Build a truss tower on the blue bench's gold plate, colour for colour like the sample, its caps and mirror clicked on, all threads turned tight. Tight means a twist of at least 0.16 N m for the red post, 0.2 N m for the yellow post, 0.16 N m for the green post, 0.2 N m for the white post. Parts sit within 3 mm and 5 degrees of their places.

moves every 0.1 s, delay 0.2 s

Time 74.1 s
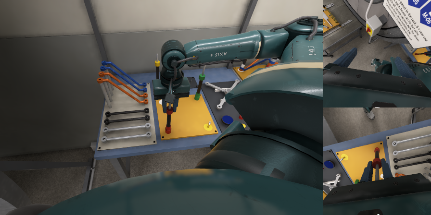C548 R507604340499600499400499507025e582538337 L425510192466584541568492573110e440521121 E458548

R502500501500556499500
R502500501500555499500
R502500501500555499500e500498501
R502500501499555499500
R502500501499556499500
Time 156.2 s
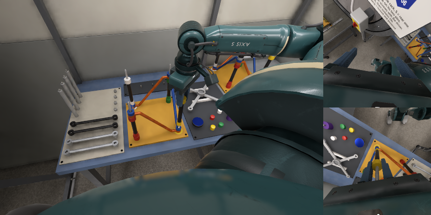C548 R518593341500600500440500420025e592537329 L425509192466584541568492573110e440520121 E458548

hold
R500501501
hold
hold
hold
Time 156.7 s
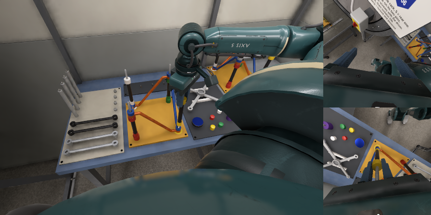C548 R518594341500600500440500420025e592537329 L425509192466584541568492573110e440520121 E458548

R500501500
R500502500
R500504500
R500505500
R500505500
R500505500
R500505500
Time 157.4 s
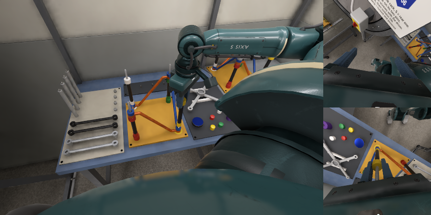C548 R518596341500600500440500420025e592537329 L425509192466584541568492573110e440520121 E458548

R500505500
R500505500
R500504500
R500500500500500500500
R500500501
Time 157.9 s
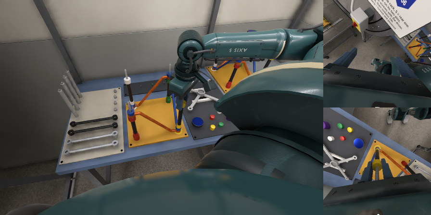C548 R518599341500600499440500420025e592537329 L425509192466584541568492573110e440520121 E458548

hold
hold
hold
hold
R499500501500512500500
R499500501500525500500
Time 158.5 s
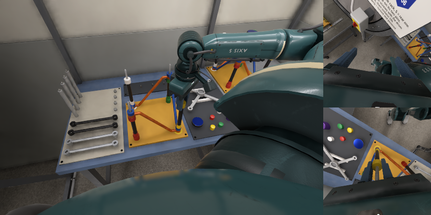C548 R518599341500600499440500420025e592537329 L425509192466584541568492573110e440520121 E458548

R499500502500537500500
R499500502500547500500
R499500502500551500500
R499500502501553500500
R499500502501553500500
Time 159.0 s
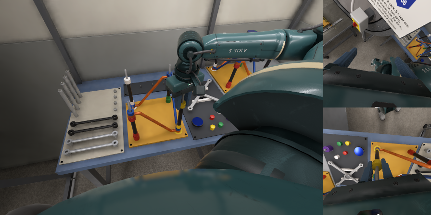C548 R518599341500600499405500468025e592537329 L425509192466584541568492573110e440520121 E458548

R500500502501553500500
R500500502501552499500
R500500502500552499500
R500500502500553499500
R500500502500552499500
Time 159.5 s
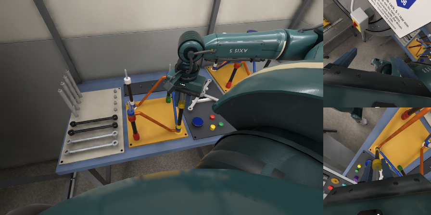C548 R518599341500600499420500560025e592537329 L425509192466584541568492573110e440520121 E458548

R500500501500552499500
R500500501500552499500
R500500501500553499500
R500500501500553499500
R500500501500552499500
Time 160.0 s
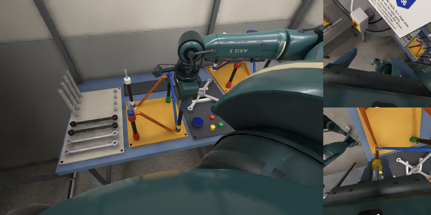C548 R518599341499600499503501600025e592537328 L425509192466584541568492573110e440520121 E458548

R500500501500552499500
R500500501500552499500
R500500501500552499500
R500500501499552499500
R500500501499552499500
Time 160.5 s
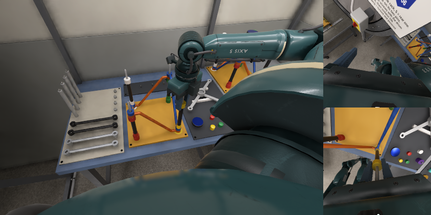C548 R518599341499600500584501554025e592537329 L425509192466584541568492573110e440520121 E458548

R500500501500552499500
R500500501500552499500
R500500501500552499500
R499500501500551499500
R499500501500552499500
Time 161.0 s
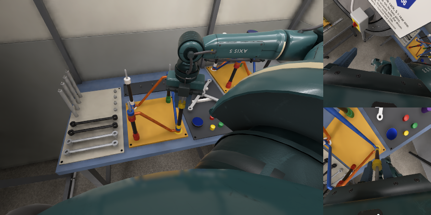C548 R518599341500600499592500462025e592537329 L425509192466584541568492573110e440520121 E458548

R499500501500548499500
R499500501500531499500
hold
R499500501500502500500
hold
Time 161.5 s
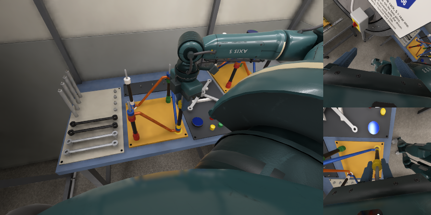C548 R518599341500600500541500409025e592538329 L425509192466584541568492573110e440520121 E458548

hold
R500500500
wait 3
R500500500500500500511
hold
hold
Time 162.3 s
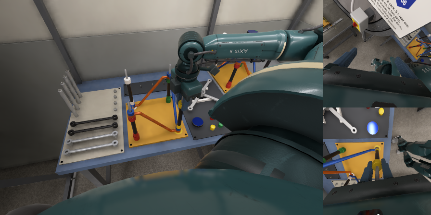C548 R518599341500600500540500409028e592537328 L425509192466584541568492573110e440520121 E458548

R500500500
R500500500500498500500
R499500501500481500500
R499500501499460500500
R500500500499449500500
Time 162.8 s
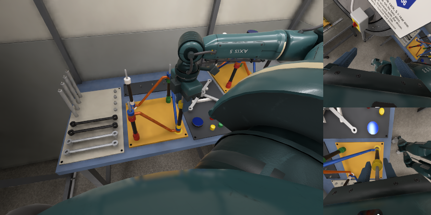C548 R518599341500600500551500414036e592538329 L425509192466584541568492573110e440520121 E458548

R500500500500445500500
R500500500500445500500
R500500500500446500500
R500500500500446501500
R500500500500445501500
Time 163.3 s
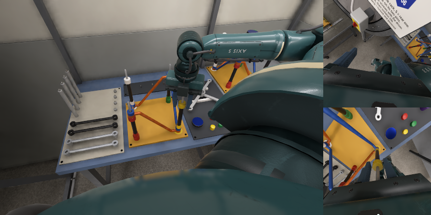C548 R518599341500600499600499495036e592538329 L425509192466584541568492573110e440520121 E458548

R500500500500446500500
R500500500500445500500
R500500500500445500500
R500500500500446501500
R500500500500446501500
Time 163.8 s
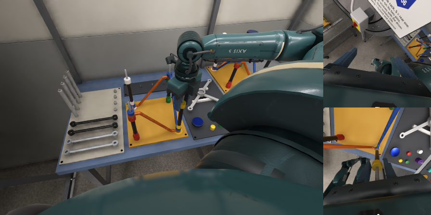C548 R518599341500600499557500582036e592538329 L425509192466584541568492573110e440520121 E458548

R500500500500445500500
R500500500500446500500
R500500500499445500500
R500500500499446500500
R500501500500445500500
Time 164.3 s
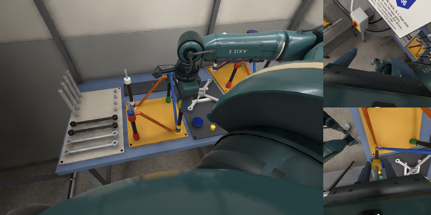C548 R518599341500600499460501592036e592538329 L425509192466584541568492573110e440520121 E458548

R500500500500445500500
R500500500500445500500
R500500500500445501500
R500500500500445501500
R500500500500445500500
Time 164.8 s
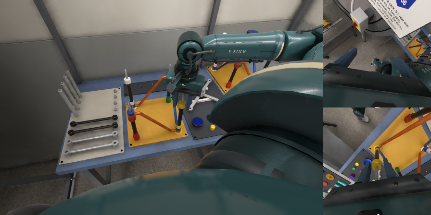C548 R518599341500600500401500514036e592538329 L425509192466584541568492573110e440520121 E458548

R500500500500446500500
R500500500500464500500
R500500500500485500500
hold
hold
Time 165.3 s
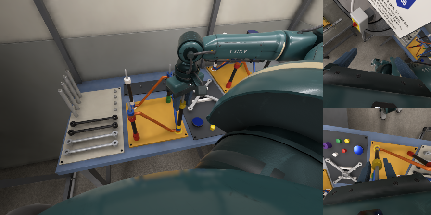C548 R518599341500600500417499444036e592538329 L425509192466584541568492573110e440520121 E458548

R500500500500501500464
hold
hold
hold
R500500500500501500500
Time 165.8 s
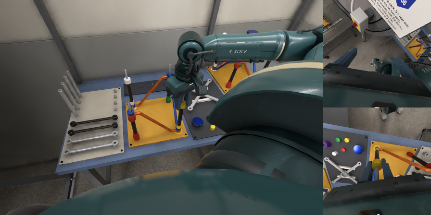C548 R518599341500600500417499444025e592538329 L425509192466584541568492573110e440520121 E458548

R500500500500517499500
R500500500500538499500
R500500500500549500500
R500500500500551500500
R500500500500551499500
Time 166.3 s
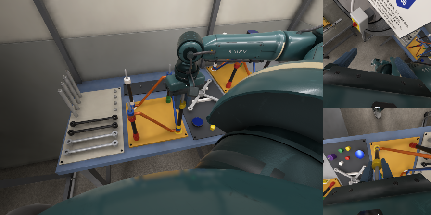C548 R518599341500600499401500487025e592538329 L425509192466584541568492573110e440520121 E458548

R500500500500552499500
R499500500500552500500
R499500500500552499500
R499500500500551499500
R499500500500551500500
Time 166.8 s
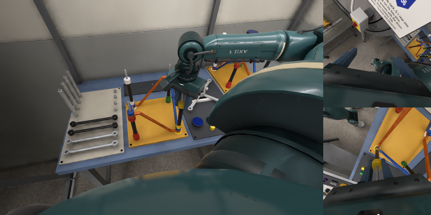C548 R518599341500600500433500574025e592538329 L425509192466584541568492573110e440520121 E458548

R499500501500552500500
R498500501500552500500
R498500501500552500500
R498500501500552500500
R498500501500552499500
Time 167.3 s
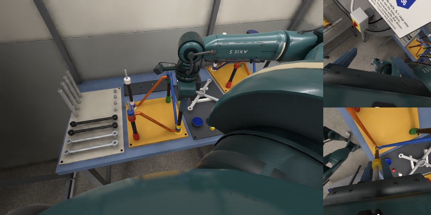C548 R518599341500600499522501598025e592538329 L425509192466584541568492573110e439520121 E458548

R498500502500552499500
R499500502500551500500
R499500502500551500500
R499500502500552500500
R499500502500552500500
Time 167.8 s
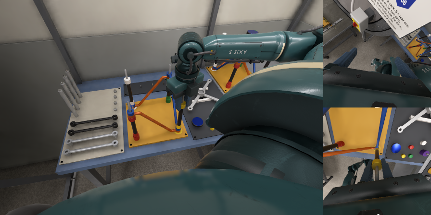C548 R518599341500600499593500538025e592538329 L425509192466584541568492573110e440520121 E458548

R499500503500552499500
R499500503500552499500
R500500503501552499500
R500500502501551499500
R500500502500534499500
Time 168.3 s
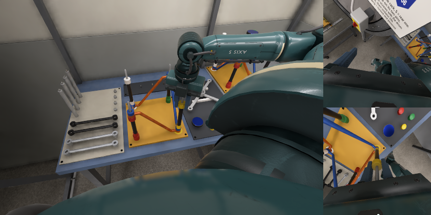C548 R518599341499600499584500445025e592538329 L425509192466584541568492573110e440520121 E458548

R500500502500515499500
hold
hold
R500500500500500500500
hold
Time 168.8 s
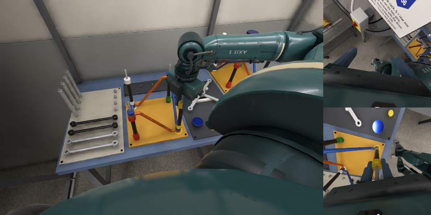C548 R518599341499600499562500422025e592538328 L425509192466584541568492573110e440520121 E458548

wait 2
R500500501500500500511
hold
R500500500
hold
R500500500500499500500
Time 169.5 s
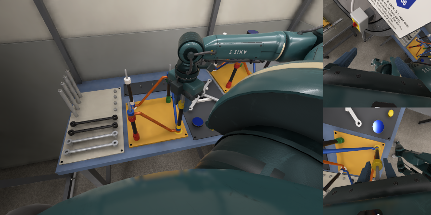C548 R518599341499600499562500422036e592538328 L425509192466584541568492573110e440520121 E458548

R500500500500485499500
R500500501500465499500
R500500502500453500500
R501500501500449500500
R501500500500448500500
R500500500500448501500
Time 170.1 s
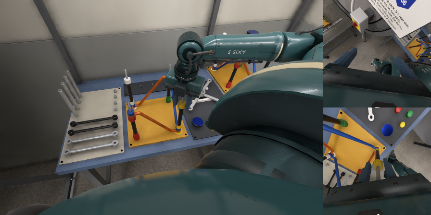C548 R518599341500600499596499473036e592539329 L425509192466584541568492573110e440520121 E458548

R500500500500448501500
R500500500500448500500
R500500500500448500500
R500500500500448500500
R500500500500448500500
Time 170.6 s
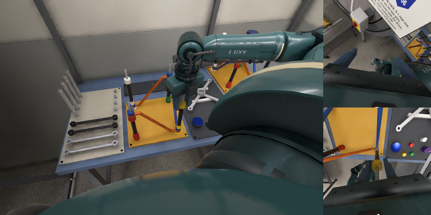C548 R518599341500600499577500564036e592539329 L425509192466584541568492573110e440520121 E458548

R500500500499448500500
R500500500499448500500
R500500500500449501500
R500500500500448501500
R500500500500449500500
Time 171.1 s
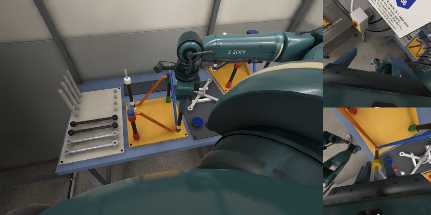C548 R518599341500600499491501600036e592539329 L425509192466584541568492573110e440520121 E458548

R500500500500448500500
R500500500500448500500
R500500500500449500500
R500500500499448500500
R500500500499448500500
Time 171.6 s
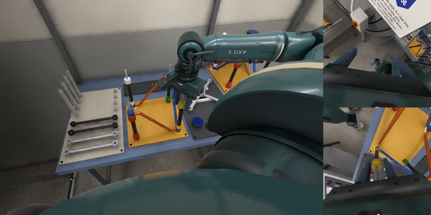C548 R518599341500600500413500550036e592539329 L425509192466584541568492573110e440520121 E458548

R500500500500448500500
R500500500500449501500
R500500500500449500500
R500500500500462500500
R500500500500483500500
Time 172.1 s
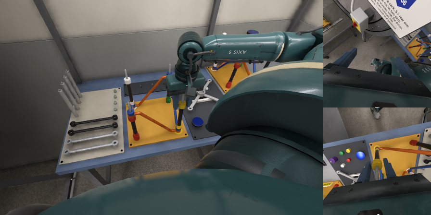C548 R518599341500600499410500457036e592539329 L425509192466584541568492573110e440520121 E458548

R500500500500496500500
hold
R500500500500500500464
hold
hold
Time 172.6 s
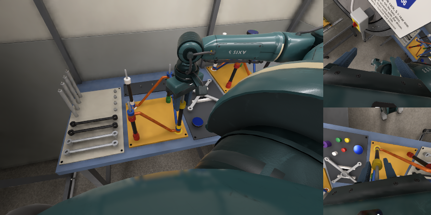C548 R518599341500600499417500444031e592539329 L425509192466584541568492573110e440520121 E458548

hold
hold
R500500500500514500500
R500500500500534500500
R500500500500548500500
R500500500500552500500
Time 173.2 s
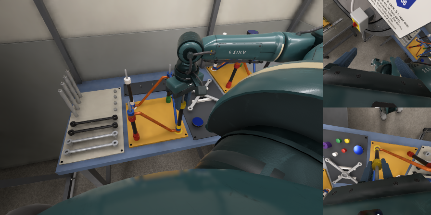C548 R518599341500600499410500456025e592539329 L425509192466584541568492573110e440520121 E458548

R500500500500552500500
R500500500500551499500
R499500500500552499500
R499500500500552499500
R499500500500552499500
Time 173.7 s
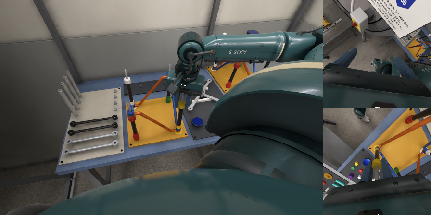C548 R518599341500600499412500548025e592539328 L425509192466584541568492573110e440520121 E458548

R499500500500551499500
R499500500500551499500
R498500501500551499500
R498500501500552499500
R498500501500552500500
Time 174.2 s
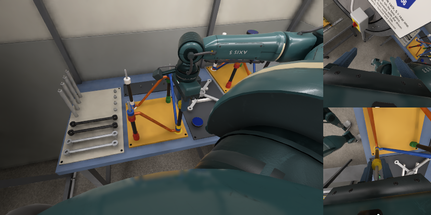C548 R518599341500600499489501599025e592539328 L425509192466584541568492573110e439520121 E458548

R498500501500552500500
R498500502500552500500
R498500502500553500500
R498500502500552499500
R499500502500552499500
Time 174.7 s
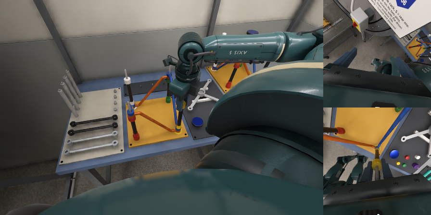C548 R518599341500600499575501566025e592539329 L425509192466584541568492573110e440520121 E458548

R499500503500551500500
R499500503501552499500
R499500503501552499500
R500500503501552499500
R500500503501551499500
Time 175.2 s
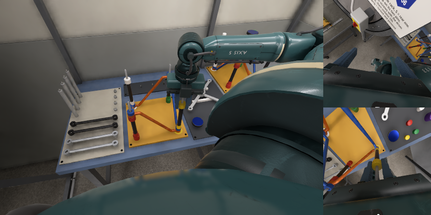C548 R518599341500600499597500475025e592539329 L425509192466584541568492573110e440520121 E458548

R500500503500539499500
R500500502500518499500
hold
hold
R500500500500500500500
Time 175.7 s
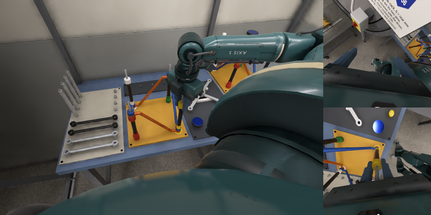C548 R518599341499600499563500422025e592539329 L425509192466584541568492573110e440520121 E458548

hold
hold
hold
R500500501500500500511
hold
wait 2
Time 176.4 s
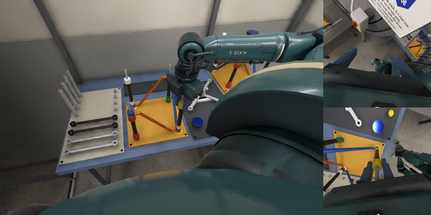C548 R518599341499600499563500422036e592539328 L425509192466584541568492573110e440520121 E458548

R500500500500497500500
R500500500500480499500
R500500501500461499500
R500500501500451500500
R501500501500449500500
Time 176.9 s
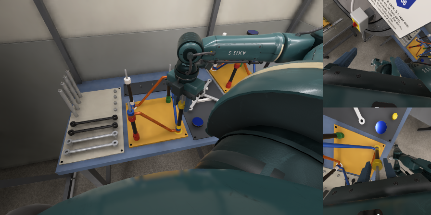C548 R518599341500600499583499444036e592540329 L425509192466584541568492573110e440520121 E458548

R501500500500448500500
R500500500500448501500
R500500500500448501500
R500500500500449500500
R500500500500448500500
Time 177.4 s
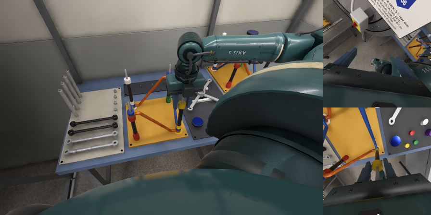C548 R518599341500600499594500535036e592539328 L425509192466584541568492573110e440520121 E458548

R500500500500449500500
R500500500500448500500
R500500500499448500500
R500500500499449500500
R500500500500449500500
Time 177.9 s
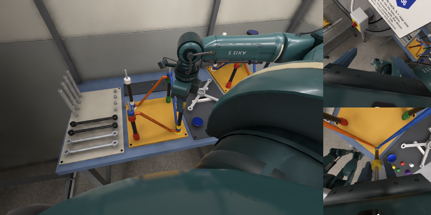C548 R518599341500600499524501597036e592540329 L425509192466584541568492573110e440520121 E458548

R500500500500448501500
R500500500500448501500
R500500500500448500500
R500500500500448500500
R500500500500448500500
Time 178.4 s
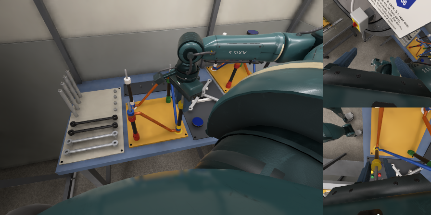C548 R518599341500600499434500575036e592539329 L425509192466584541568492573110e440520121 E458548

R500500500500448500500
R500500500500449500500
R500500500499448500500
R500500500499449500500
R500500500500451500500
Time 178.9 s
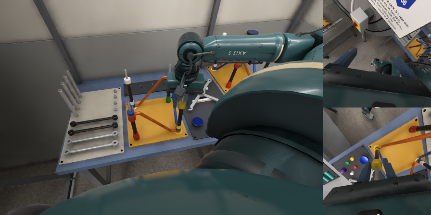C548 R518599341500600499401500488036e592540329 L425509192466584541568492573110e440520121 E458548

R500500500500468500500
R500500500500487500500
hold
hold
R500500500500501500464
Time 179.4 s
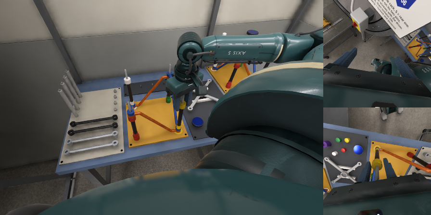C548 R518599341500600499418500443036e592540329 L425509192466584541568492573110e440520121 E458548

hold
hold
hold
R500500500500502500500
R500500500500520500500
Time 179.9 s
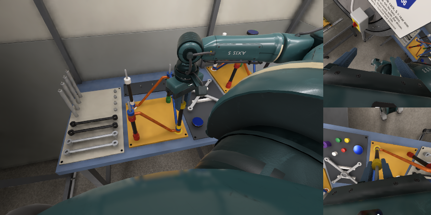C548 R518599341500600499417500444025e592540329 L425509192466584541568492573110e440520121 E458548

R500500500500541500500
R500500500500552500500
R500500500500554500500
R500500500500555499500
R499500500500555499500
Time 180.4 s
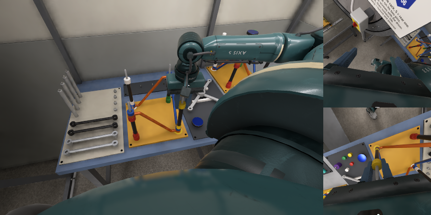C548 R518599341500600499401500511025e592539328 L425509192466584541568492573110e440520121 E458548

R499500500500556499500
R499500500500556499500
R499500500500554499500
R499500500500555499500
R498500501500555499500
